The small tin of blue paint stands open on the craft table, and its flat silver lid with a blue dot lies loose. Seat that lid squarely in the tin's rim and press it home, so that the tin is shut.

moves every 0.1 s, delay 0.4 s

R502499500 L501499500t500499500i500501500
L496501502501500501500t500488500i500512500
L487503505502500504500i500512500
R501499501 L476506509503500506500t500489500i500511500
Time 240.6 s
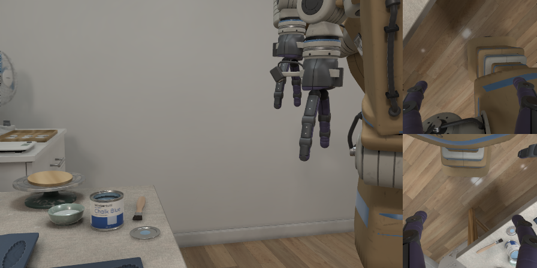C507 R551503450500600500449500414126t500426646i500574647e598461485 L551520399500600500551500586126t500575646i500426647e548457338

L467509513504500507500t500493500i500511500
L461512515504500508500t500494500i500511500
L458513515505500509500t500495500i500511500
L458513515505500509500t500494500i500511500e482504510
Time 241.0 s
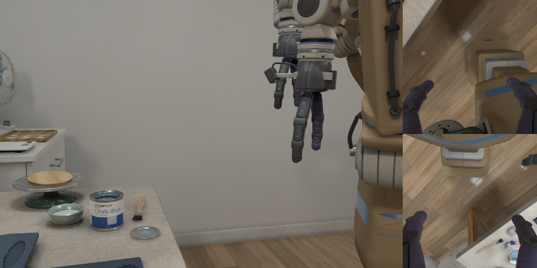C507 R551503450500600500449500414126t500426646i500574647e598461485 L545522402496600503551499586108t500562646i500438647e547457339

L457513515505500510500t500493500i500504500e480505511
L457514515505500510500t500492500i500504500
L459514515506500510500t500492500i500503500e476510509
L459515515506500510500t500501500i500507500e471515509
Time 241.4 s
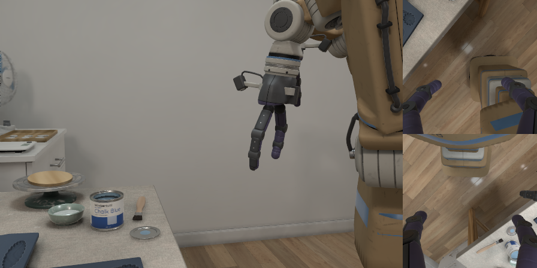C507 R551503450500600500449500414126t500426646i500574647e598461485 L526528408485598509551499586087t500555646i500451647e542457344

L459516514505500509500t500489499i500525496
L458518515505500509500t500498500i500501500
L460518515505500509500t500498500
L460520515506500510500i500488501
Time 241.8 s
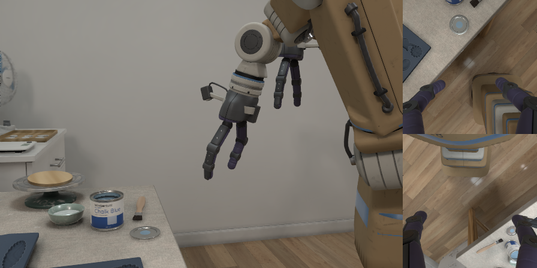C507 R551503450500600500449500414126t500426646i500574647e598461485 L507535414473595516551500586074t500547647i500456647e531461349

L461521514506500510500
L466521513505500509500e475524507
L470522511505500508500e474529505
L478519508504500506500e481523503
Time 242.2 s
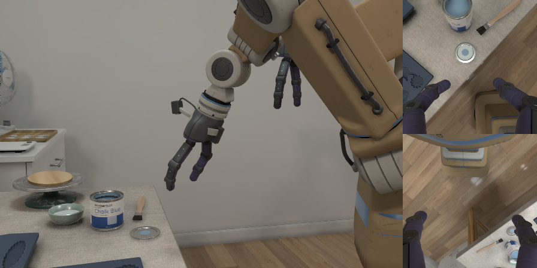C507 R551503450500600500449500414126t500426646i500574647e598461485 L488544421462590523551500586069t500544646i500459647e523466354

L486513505503500505500
L494507503
L499502502501500502500
L501499501501500501500
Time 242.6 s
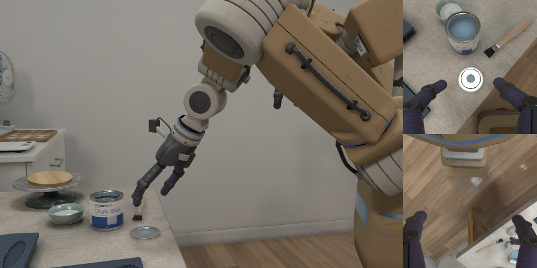C507 R551503450500600500449500414126t500426646i500574647e598460485 L474553425453584528551500586071t500544646i500457647e513476356

hold
hold
hold
hold
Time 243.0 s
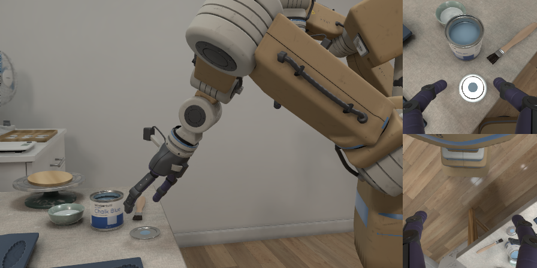C507 R551503450500600500449500414126t500426646i500574647e598460485 L472555426451582529551500586071t500544646i500457647e512478356

L502497501
L502496501
hold
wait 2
L503507501
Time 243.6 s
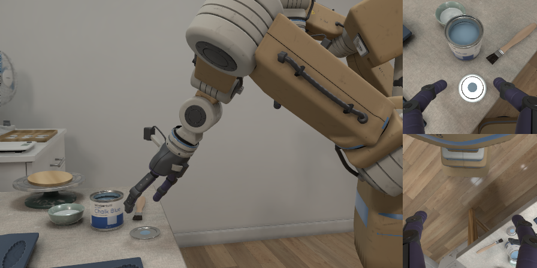C507 R551503450500600500449500414126t500426646i500574647e598460485 L473555426451582529551500586071t500544646i500457647e512477356

L504517502
L504523502
L503524501
L502520500
L501513500
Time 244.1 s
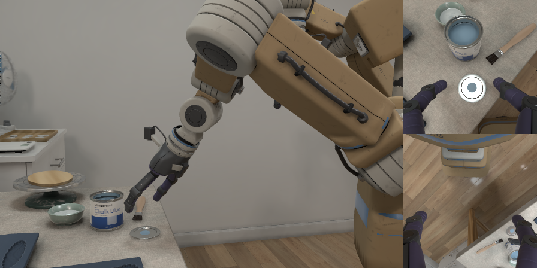C507 R551503450500600500449500414126t500426646i500574647e598460485 L473558427451582529551500586071t500544646i500457647e511479358

L502510500
L502507500
hold
L501501500
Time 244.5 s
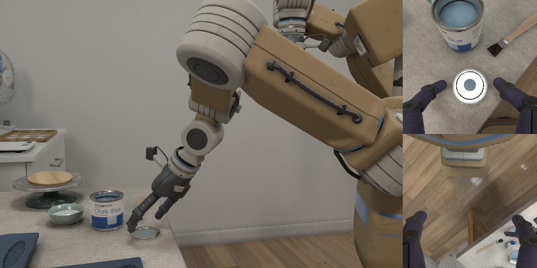C507 R551503450500600500449500414126t500426646i500574647e598460485 L474567427451582529551500586071t500544646i500457647e508483360

hold
hold
Lt500488499i500512500
hold
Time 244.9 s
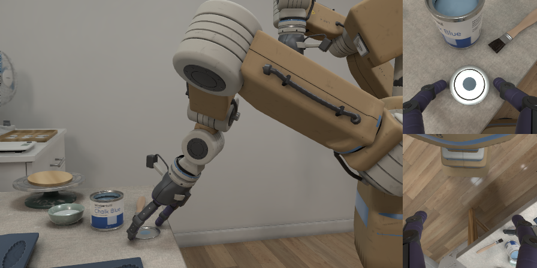C507 R551503450500600500449500414126t500426646i500574647e598460485 L474570427450582529551500586071t500544646i500457646e508484360

Lt500488500i500512500
Lt500499500i500502500
Lt500493499i500511499
Lt500492498i500513498
Lt500491499i500514498
Lt500492499i500515498
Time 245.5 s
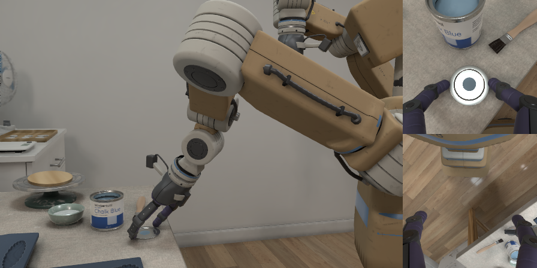C507 R551503450500600500449500414126t500426646i500574647e598461485 L474570427450582529551500586056t500535646i500462647e508484360

Lt500491498i500516497
Lt500490498i500518497
Lt500489498i500519497
Li500521496
Lt500488497i500522495
Lt500487497i500523495
L502498500t500486496i500525494
L502494500
L502487501t500484496i500527493
L501481501t500482495i500528492
L500474501i500529492e505493494
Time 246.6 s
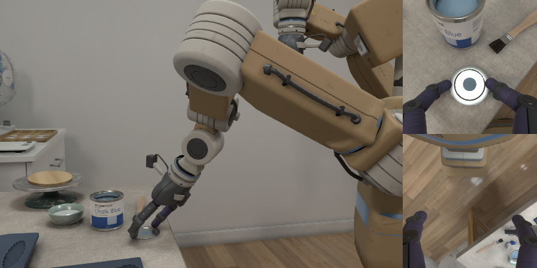C507 R551503450500600500449500414126t500426646i500574647e598461485 L473570427450582529551500586051t500532646i500464646e508484360

L498466501t500481495i500530491
L494462503
L489461507
L486470508e501498504
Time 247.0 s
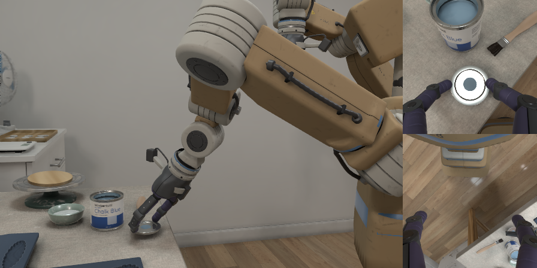C507 R551503450500600500449500414126t500426646i500574647e598460485 L473564427451582529551500586051t500532646i500465646e510481359

L484481508e495505506
L488492506
hold
hold
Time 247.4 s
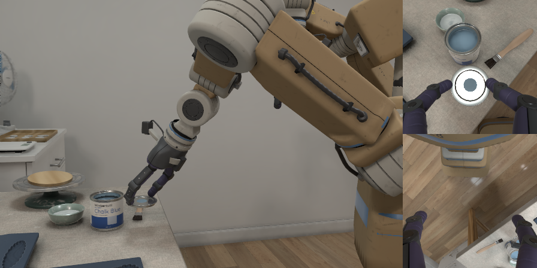C507 R551503450500600500449500414126t500426646i500574647e598461485 L469549429451582529551500586050t500532646i500465646e513476358

hold
hold
L493499504
L485498508
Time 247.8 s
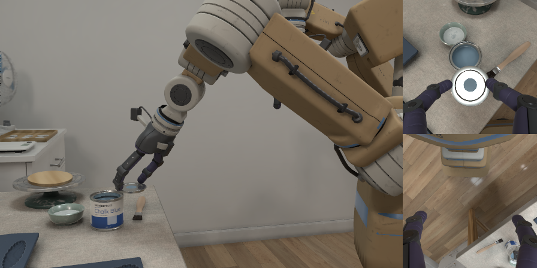C507 R551503450500600500449500414126t500426646i500574647e598460485 L465546431451582529551500586050t500532646i500465646e512476360

L478498510
L475500511
L477502510e492511515
L482504509e490515512
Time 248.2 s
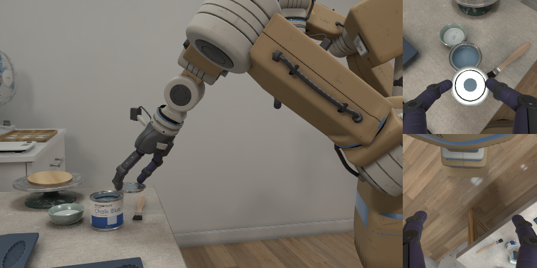C507 R551503450500600500449500414126t500426646i500574647e598460485 L463546432451582529551500586050t500532646i500465646e512477362

L490506505e492513507
L496506502e495509503
hold
L501499501
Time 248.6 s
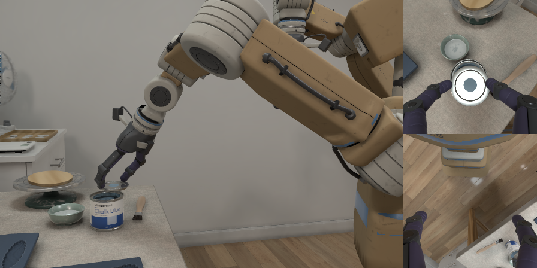C507 R551503450500600500449500414126t500426646i500574647e598460485 L452547436451582529551500586050t500532646i500465646e508481368

hold
hold
L502500500
L502502500
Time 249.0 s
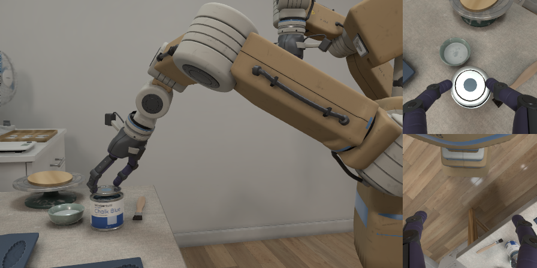C507 R551503450500600500449500414126t500426646i500574647e598460485 L450549437451582529551500586050t500532646i500465646e507483369

L502503500
L502504500
L501505499
L501507499
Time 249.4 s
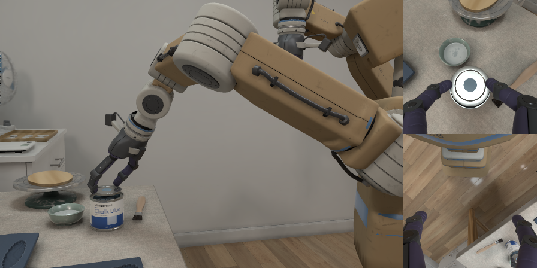C507 R551503450500600500449500414126t500426646i500574647e598460485 L450550437451582529551500586050t500532646i500465646e507483369

L502509499
L502512499
L501512499
L501511499
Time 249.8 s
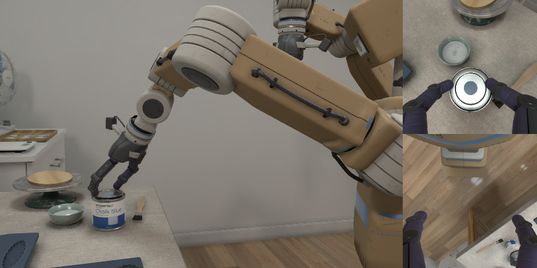C507 R551503450500600500449500414126t500426646i500574647e598460485 L450552438450581530551500586048t500531646i500467646e507484368

L501506499
L501501499
L502497499
L502494499
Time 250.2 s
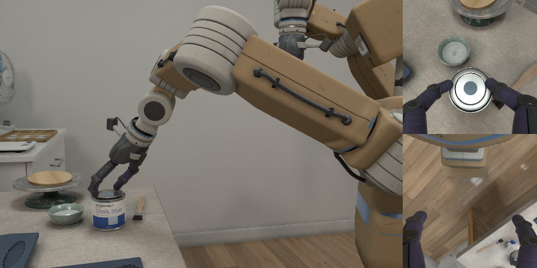C507 R551503450500600500449500414126t500426646i500574647e598461485 L450552438449581530551500586048t500531646i500466646e507484368

L502493499
hold
hold
hold
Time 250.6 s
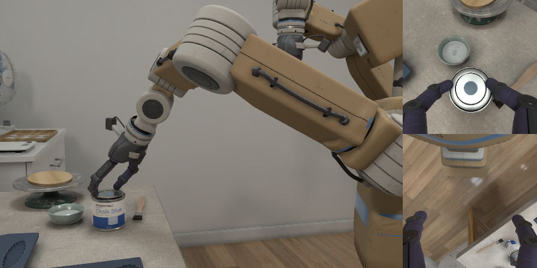C507 R551503451500600500449500414126t500426646i500574647e598461485 L450552437451582529551500586048t500532646i500467646e507483369

L500500502
L499503502
hold
L501500500
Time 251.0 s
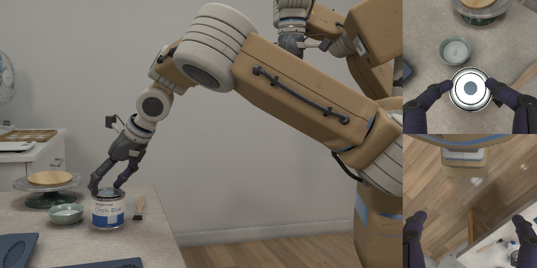C507 R551503450500600500449500414126t500426646i500574647e598460485 L450551437451582529551500586049t500532646i500467646e507483368

hold
hold
Li500528492
Lt500490497i500518496
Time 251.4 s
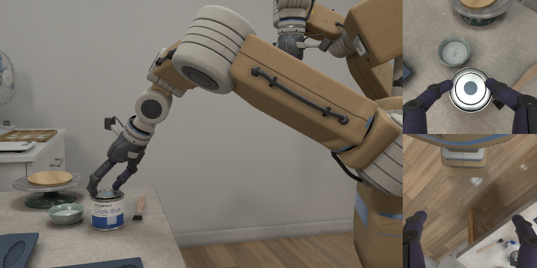C507 R551503450500600500449500414126t500426646i500574647e598460485 L449552438451582529551500586049t500532646i500467646e507483369

Lt500507500i500499500
Lt500518501i500484501
Lt500520500i500481500
Lt500519500i500479500
Lt500507499i500492499
Lt500501500i500498500
Lt500497500i500502500
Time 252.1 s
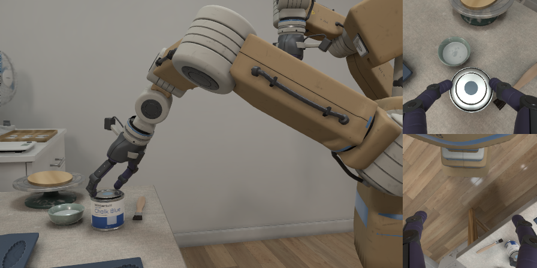C507 R551503450500600500449500414126t500426646i500574647e598461485 L449552438451582529551500586074t500546646i500456647e507483369

hold
L502497500
L504494499
L507489497
L512482494e503495492
L517475491
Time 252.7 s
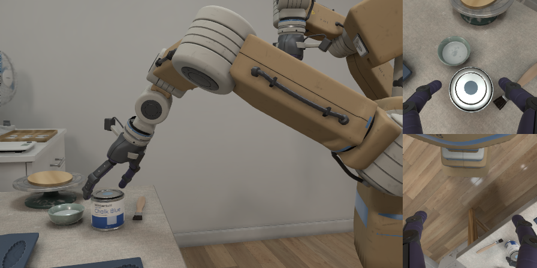C507 R551503450500600500449500414126t500426646i500574647e598460485 L449552438451582529551500586086t500551646i500449646e507483369

L521471488
L523471487
L520475489
L514482493
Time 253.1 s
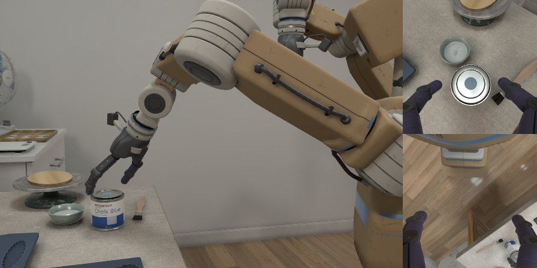C507 R551503450500600500449500414126t500426646i500574647e598460485 L453546436451582529551500586085t500551646i500449646e509480365

L508490496
L504496499
hold
hold
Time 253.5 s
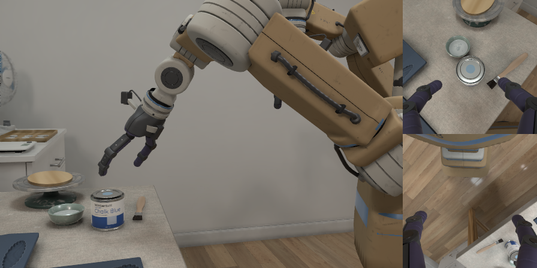C507 R551503450500600500449500414126t500426646i500574647e598460485 L461536431450582530551500586085t500551646i500449646e514475359

hold
hold
hold
hold
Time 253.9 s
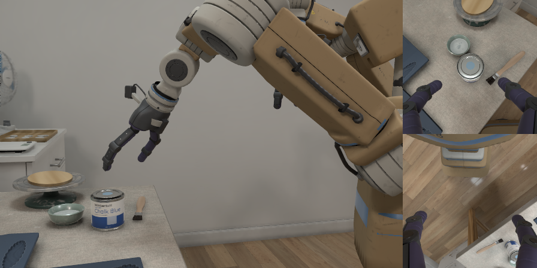C507 R551503450500600500449500414126t500426646i500574647e598460485 L462534430451582529551500586085t500551646i500449646e514474359

hold
hold
hold
hold
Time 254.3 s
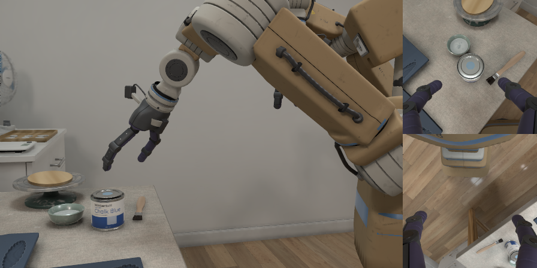C507 R551503450500600500449500414126t500426646i500574647e598460485 L462534430451582529551500586085t500551646i500449646e514474359

hold
hold
hold
hold
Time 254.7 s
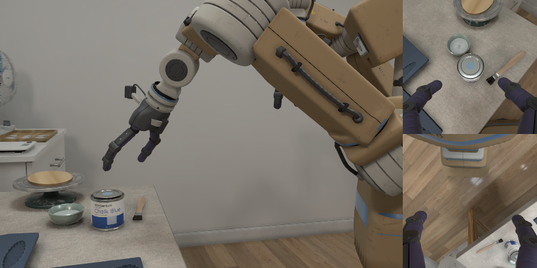C507 R551503450500600500449500414126t500426646i500574647e598460485 L462534430451582529551500586085t500551646i500449646e514474359

done
